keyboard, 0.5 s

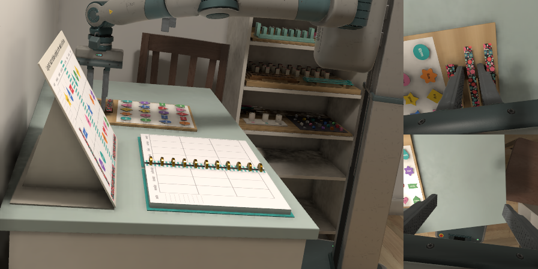R -83 247 2074, 0 100 0, 12 0 99, 128. L -250 449 1690, 0 100 0, -99 0 -11, 26. Base. Camera 478, 3 28 96, 99 -11 0

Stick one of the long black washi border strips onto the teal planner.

L> r4 x26
